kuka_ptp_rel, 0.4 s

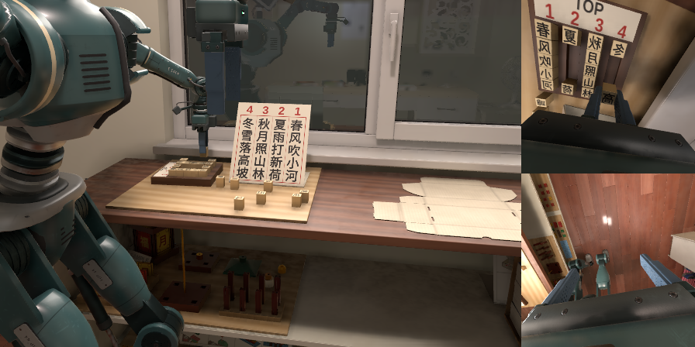R joints -26 134 39 109 -52 82 -139, 401 -262 392, 0 0 -100, 0 -100 0, 110. L joints 83 117 -113 88 -84 61 149, 146 664 92, 1 -1 -100, 1 100 -1, 23. Torso joints 382. Base. Camera 523 -895 478, -11 95 -28, 99 12 0

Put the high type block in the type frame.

R: PTP_REL {A1 0.06, A2 0.03, A3 0.03, A4 0.06, A5 0.02, A6 0.01, A7 0.08}
L: PTP_REL {A1 0.11, A2 -0.38, A3 -0.84, A4 -0.83, A5 0.47, A6 -0.69, A7 -0.62}
L: GRIP(0.0)
